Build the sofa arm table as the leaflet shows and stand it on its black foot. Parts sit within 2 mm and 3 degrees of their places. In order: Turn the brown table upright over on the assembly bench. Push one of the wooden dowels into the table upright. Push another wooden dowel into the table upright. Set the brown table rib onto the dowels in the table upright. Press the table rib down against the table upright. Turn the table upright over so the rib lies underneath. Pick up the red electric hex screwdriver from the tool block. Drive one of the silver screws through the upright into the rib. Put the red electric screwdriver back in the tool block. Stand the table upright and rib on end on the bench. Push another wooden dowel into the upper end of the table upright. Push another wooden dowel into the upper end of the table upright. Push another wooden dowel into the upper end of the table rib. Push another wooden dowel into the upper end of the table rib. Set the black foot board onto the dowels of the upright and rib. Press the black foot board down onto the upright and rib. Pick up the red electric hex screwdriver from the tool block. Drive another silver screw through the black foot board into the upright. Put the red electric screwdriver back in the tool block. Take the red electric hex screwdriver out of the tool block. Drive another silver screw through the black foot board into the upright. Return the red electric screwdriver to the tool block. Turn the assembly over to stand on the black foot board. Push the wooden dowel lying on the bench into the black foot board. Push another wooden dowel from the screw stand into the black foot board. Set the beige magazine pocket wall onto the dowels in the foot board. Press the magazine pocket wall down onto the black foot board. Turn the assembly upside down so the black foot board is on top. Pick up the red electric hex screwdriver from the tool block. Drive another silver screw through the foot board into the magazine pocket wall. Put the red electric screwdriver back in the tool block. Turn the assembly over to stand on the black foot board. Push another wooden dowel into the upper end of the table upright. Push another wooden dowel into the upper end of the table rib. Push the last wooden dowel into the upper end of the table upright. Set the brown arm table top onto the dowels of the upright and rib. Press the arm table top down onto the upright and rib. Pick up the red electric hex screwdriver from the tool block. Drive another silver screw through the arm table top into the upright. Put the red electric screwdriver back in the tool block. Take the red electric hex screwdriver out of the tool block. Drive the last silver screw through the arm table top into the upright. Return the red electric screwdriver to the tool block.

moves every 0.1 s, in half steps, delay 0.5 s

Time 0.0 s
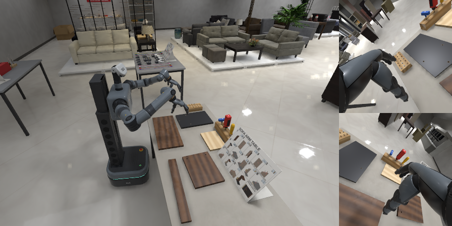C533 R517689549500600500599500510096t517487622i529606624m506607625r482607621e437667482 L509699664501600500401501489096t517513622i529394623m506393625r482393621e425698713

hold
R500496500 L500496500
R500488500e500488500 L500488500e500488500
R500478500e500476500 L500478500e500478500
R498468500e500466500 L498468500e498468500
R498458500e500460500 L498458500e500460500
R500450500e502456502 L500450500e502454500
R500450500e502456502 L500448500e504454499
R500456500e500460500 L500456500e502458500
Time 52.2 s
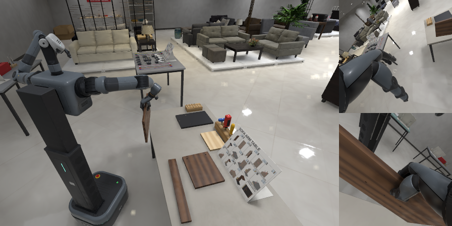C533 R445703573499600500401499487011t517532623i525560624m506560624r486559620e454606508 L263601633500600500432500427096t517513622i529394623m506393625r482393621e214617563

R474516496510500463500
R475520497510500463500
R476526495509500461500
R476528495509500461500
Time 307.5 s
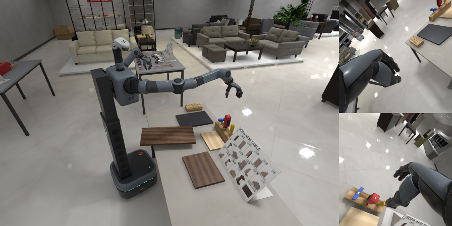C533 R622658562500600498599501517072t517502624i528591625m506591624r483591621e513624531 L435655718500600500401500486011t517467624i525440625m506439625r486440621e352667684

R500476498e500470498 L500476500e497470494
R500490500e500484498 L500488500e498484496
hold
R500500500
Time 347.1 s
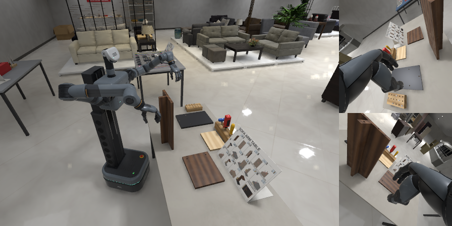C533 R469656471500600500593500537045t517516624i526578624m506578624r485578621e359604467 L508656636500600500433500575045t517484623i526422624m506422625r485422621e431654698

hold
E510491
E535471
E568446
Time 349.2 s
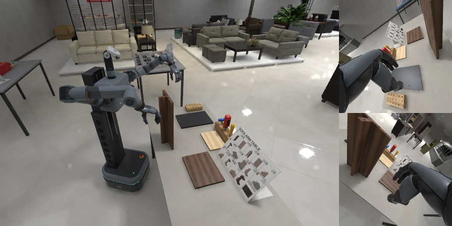C533 R469656471500600500593500537045t517516624i526578624m506578624r485578621e359605467 L508656636500600500433500575046t517484623i526422624m506422625r485422621e431655698

Lm500501490
Lm500501495r500501494
L504504501t500499500i500501500r500499495
L521534512500492500500t500494502i499506500
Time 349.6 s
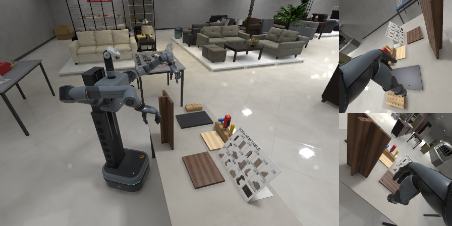C533 R469656471500600500593500537045t517516624i526578624m506578624r485578621e359605467 L508656636500600500433500575063t517506624i529399625m506454591r487456592e431655698

L545566525500484500500t500489502i499510500
L558582531500482500500t500486500i499508499
L559584534500482500500t500487496i499508494
L559586534501480498500t500490493i499510488
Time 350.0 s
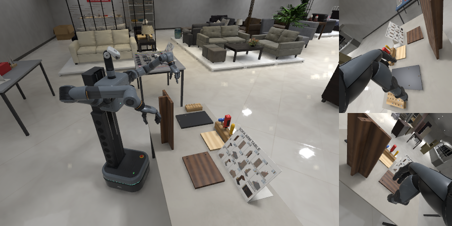C533 R469656471500600500593500537045t517516624i526578624m506578624r485578621e359605467 L508656636500600500433500575068t517512622i528400625m506456575r487460568e431655698

L558582531501480498500t500490486i499511484
L558582531501482498500t500489487i499510488
L558582531501482498500t500490491i499510495
L558584531501480498500t500489496i499510499
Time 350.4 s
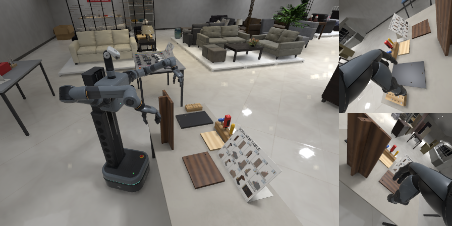C533 R469656471500600500593500537045t517516624i526578624m506578624r485578621e359605467 L518670641499600500426500567050t517499624i528410625m506456575r487459567e430658698

L560584532501480498500t500490499i499512500
L558582531502482499500t500489500i499505500
L558582531502482499500i499505500
L560584532501480496500t500494500i499503500
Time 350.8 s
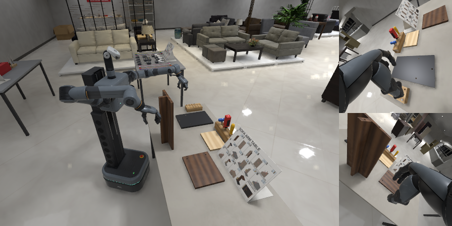C533 R469656471500600500593500537045t517516624i526578624m506578624r485578621e359605467 L531688648499600499417500556029t517485610i527424609m506456575r487459567e432664696

L560582532501480496500t501505499i500504499
L560582532501480498500t501495496i499512494m500500497r500500498
L560582532501480498500t500501500i500501500m500500499r500501500
L560582532503480497500t499498500m500500501r500500501
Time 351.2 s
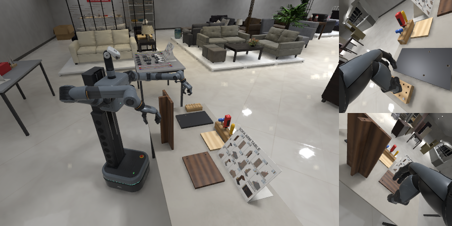C533 R469656471500600500593500537045t517516624i526578624m506578624r485578621e359605467 L544707656499600500410499543011t517473608i526435609m506456575r487459567e437671691

L558580531503482497500t499501501i500496502m500500502r500500501
L549576527501484498500t500499500i500497501m500500501
L538568519501488498500
L522542511503494497500
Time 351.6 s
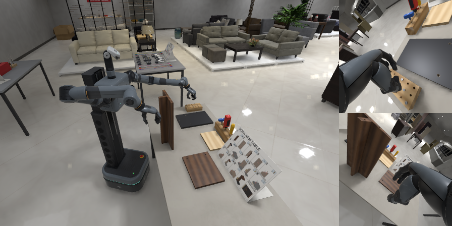C533 R469656471500600500593500537045t517516624i526578624m506578624r485578621e359605467 L557725663499600499404499529005t518471606i525443606m506456574r487459566e444677682

hold
hold
R498498501
hold
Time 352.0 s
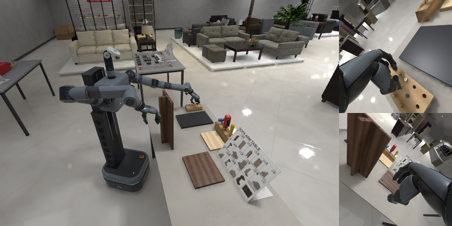C533 R469656471500600500593500537045t517516624i526578624m506578624r485578621e359605467 L568745670499600499401499516006t517470607i525439609m506456575r487460567e459679664

hold
hold
hold
L500512500
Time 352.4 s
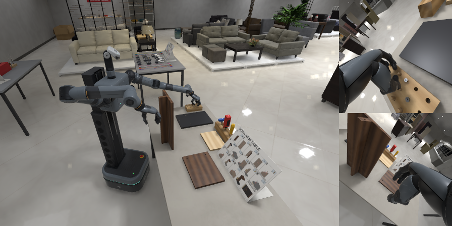C533 R469656471500600500593500537045t517516624i526578624m506578624r485578621e359605467 L569746670500600500401500515006t517469607i525438609m506456575r487460567e460679662

L501524498
L503524497
L502518499
L500512500
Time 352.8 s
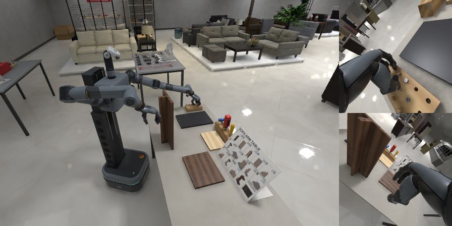C533 R469656471500600500593500537045t517516624i526578624m506578624r485578621e359605467 L569747670500600500401500515006t517469607i525438609m506456575r487460567e460679662

L498510501
hold
Lt499500501
hold
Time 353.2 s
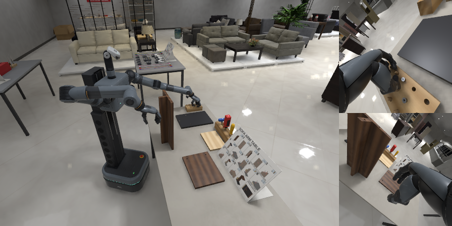C533 R469656471500600500593500537045t517516624i526578624m506578624r485578621e359605467 L570751670500600500401500515006t517469607i525438609m506456575r487460567e462679658

hold
L498502501
L498500501t499498501i500502501
L498498501t500496500i500505500
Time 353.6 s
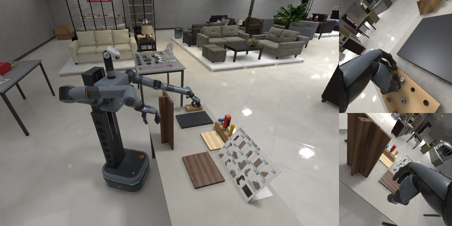C533 R469656471500600500593500537045t517516624i526578624m506578624r485578621e359605467 L570752670500600500401500515005t518469607i525438608m506456575r487460567e463678656

hold
L498500499t500496500i500505500
Li500505500
Lt500501500i500501500
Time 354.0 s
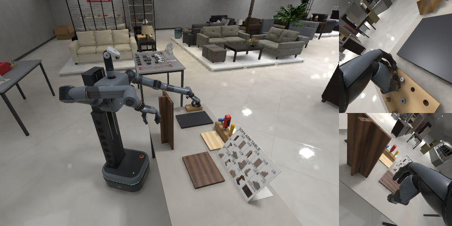C533 R469656471500600500593500537045t517516624i526578624m506578624r485578621e359605467 L570752670500600500401500515005t518468607i525438609m506456575r487460567e463678656

Lt500500498i500502498m500500499
Lt501498498i500503498m500500497r500500497
hold
Lt501496499i500503499m500500497r500500497
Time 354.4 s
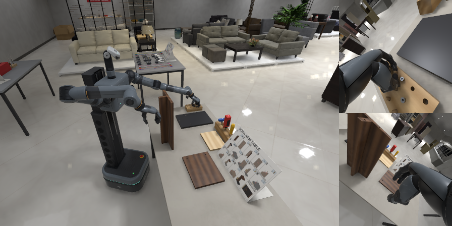C533 R469656471500600500593500537045t517516624i526578624m506578624r485578621e359605467 L569752670500600500401500515000t517464608i525443609m506456575r487460567e462679658

Lm500500497r500500497
Li500503498m500500497r500500497
Lt500497499m500500497r500500497
Lm500500497r500500497
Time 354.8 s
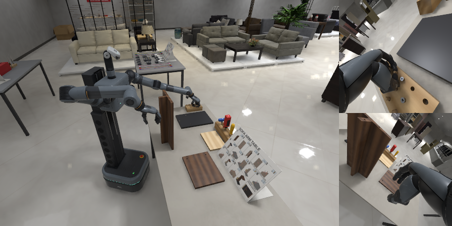C533 R469656471500600500593500537045t517516624i526578624m506578624r485578621e359605467 L569752670500600500401500515000t517465607i525445608m506456573r487459565e462679658

Lm500500497r500499498
hold
Lm500499498r500499499
hold
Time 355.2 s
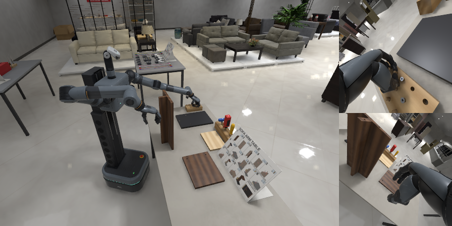C533 R469656471500600500593500537045t517516624i526578624m506578624r485578621e359605467 L569752670500600500401500515000t518464607i525445609m506456570r487459561e462679658

hold
hold
hold
L500496500
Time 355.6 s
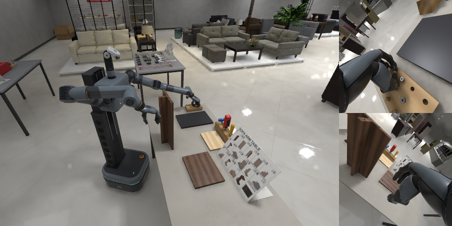C533 R469656471500600500593500537045t517516624i526578624m506578624r485578621e359605467 L569752670500600500401500515000t517464607i525445608m506456566r487459559e462679658

L500494500
L500492500
L500492500
L499494502
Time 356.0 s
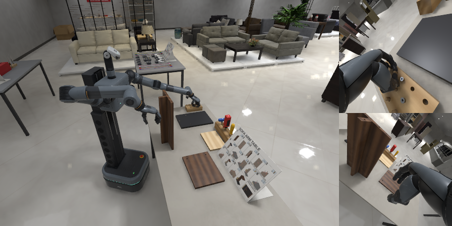C533 R469656471500600500593500537045t517516624i526578624m506578624r485578621e359605467 L569752670500600500401500515000t517464607i525445608m506455565r487458558e462679658

hold
hold
hold
hold
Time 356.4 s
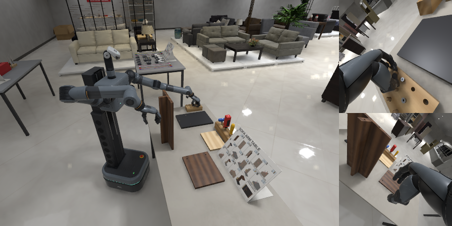C533 R469656471500600500593500537045t517516624i526578624m506578624r485578621e359605467 L569750670500600500401500515000t517464607i525445608m506455565r487458558e461679659

hold
hold
hold
hold
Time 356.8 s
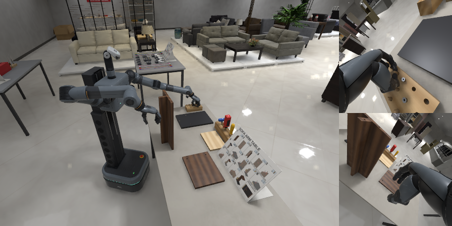C533 R469656471500600500593500537045t517516624i526578624m506578624r485578621e359605467 L569750670500600500401500515000t517464607i525445608m506455565r487458558e461679659

hold
hold
hold
hold
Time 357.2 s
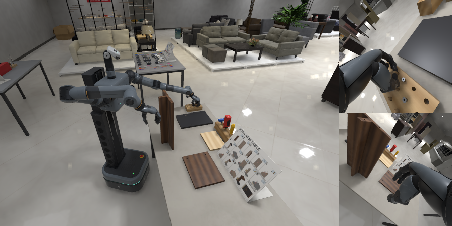C533 R469656471500600500593500537045t517516624i526578624m506578624r485578621e359605467 L569750670500600500401500515000t517464607i525445608m506455565r487458558e461679659

hold
hold
hold
hold
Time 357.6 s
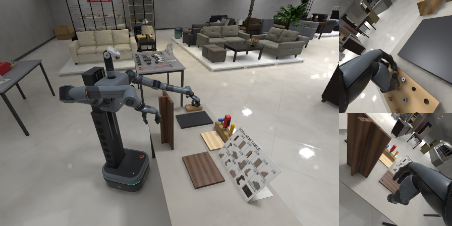C533 R469656471500600500593500537045t517516624i526578624m506578624r485578621e359605467 L569750670500600500401500515000t517464607i525445608m506455565r487458558e461679659

hold
hold
hold
hold
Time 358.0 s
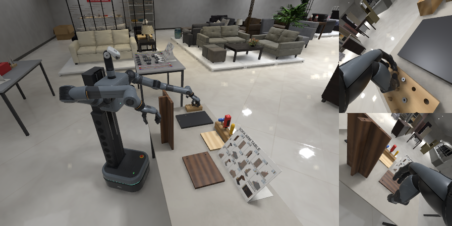C533 R469656471500600500593500537045t517516624i526578624m506578624r485578621e359605467 L569750670500600500401500515000t517464607i525445608m506455565r487458558e461679659

hold
hold
hold
hold
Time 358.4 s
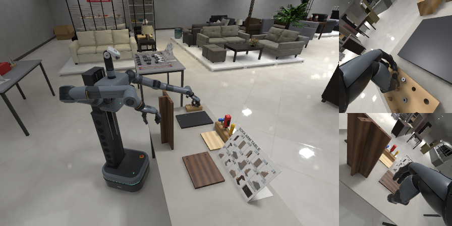C533 R469656471500600500593500537045t517516624i526578624m506578624r485578621e359605467 L569750670500600500401500515000t517464607i525445608m506455565r487458558e461679659

hold
Lt502497499i500504499
hold
hold
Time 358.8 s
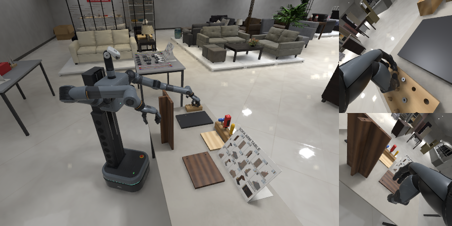C533 R469656471500600500593500537045t517516624i526578624m506578624r485578621e359605467 L569750670500600500401500515000t517464607i525445608m506455565r487458558e461679659

hold
L500494500
L500488500
L500482500
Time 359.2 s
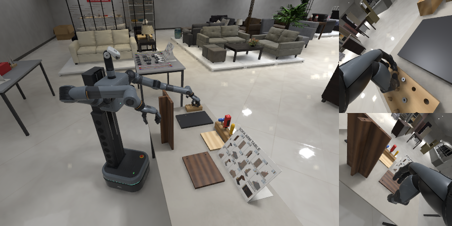C533 R469656471500600500593500537045t517516624i526578624m506578624r485578621e359605467 L569750670500600500401500515000t517464607i525445609m506455565r487458558e461679659

L498478499
L499468502
L498456501
L482436499
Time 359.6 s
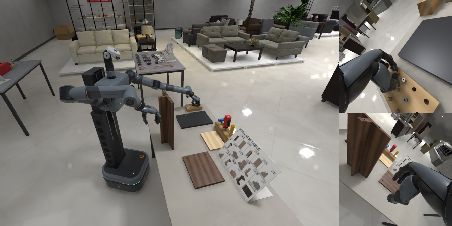C533 R469656471500600500593500537045t517516624i526578624m506578624r485578621e359605467 L570749670500600500401500515000t518464607i525445609m506455565r487458558e460679660

L463416500499502502500e451492575
L454408499498504501500e451480575
L453406497
L454406493499504502500
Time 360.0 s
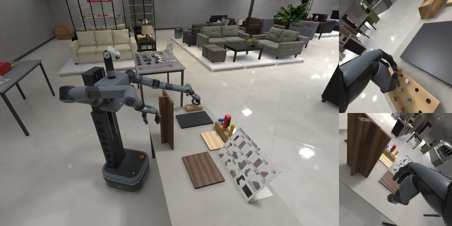C533 R469656471500600500593500537045t517516624i526578624m506578624r485578621e359605467 L569743670500600500401500515000t518464607i525445609m506455565r487458558e459679663

L455408489499504502500
L456408481498504501500
L451410473
L452416465499504502500
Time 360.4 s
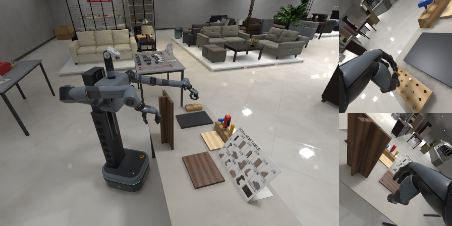C533 R469656471500600500593500537045t517516624i526578624m506578624r485578621e359605467 L562725669500600500401500517000t518464607i525445609m506455565r487458558e450678677

L453420455
L453426445
L453430439498502501500
L455436433498504501500
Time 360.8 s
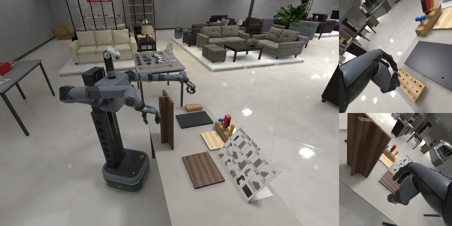C533 R469656471500600500593500537045t517516624i526578624m506578624r485578621e359605467 L552705666501600500402501519000t518464607i525445609m506455565r487458558e441672688

L457442425
L459448419499502502500
L460454416
L460456414500502500500
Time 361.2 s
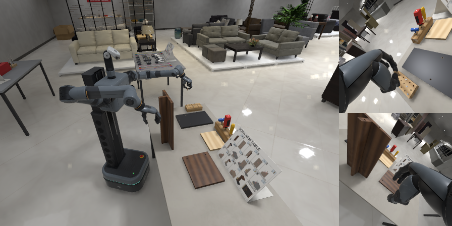C533 R469656471500600500593500537045t517516624i526578624m506578624r485578621e359605467 L541688655501600500402501521000t518464607i525445609m506455565r487458558e437666693

L460460414
L459460411499502502500
L459460411
L461460412500502500500
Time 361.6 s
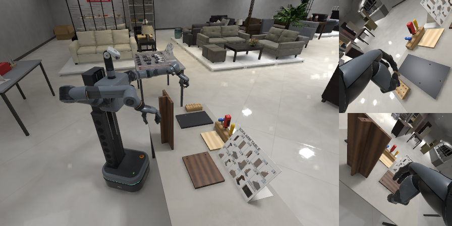C533 R469656471500600500593500537045t517516624i526578624m506578624r485578621e359605467 L530674636500600500403500523000t518464607i525445609m506455565r487458558e440662692

L461460412
L459460411500502500500
L459460411
L461460412499502502500e548462449
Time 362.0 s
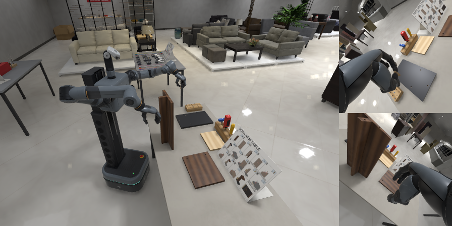C533 R469656471500600500593500537045t517516624i526578624m506578624r485578621e359605467 L522667619500600500403500524000t518464607i525445609m506455565r487458558e446661688

L461460412498504501500e539434457
L460460414e536430454
L460460416500502500500e531428451
L460460416t501497499i500504497e526422445
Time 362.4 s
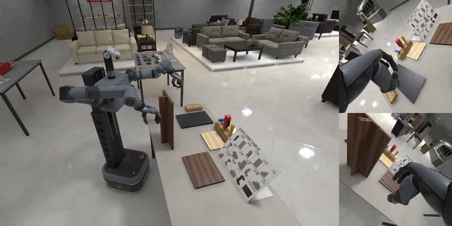C533 R469656471500600500593500537045t517516624i526578624m506578624r485578621e359605467 L514658600500600501403500524000t518464607i525445609m506455565r487458558e457658679

L461460412498502499500e522424440
L461460412e517430434
L462464416e510434436
L468482432e505452445
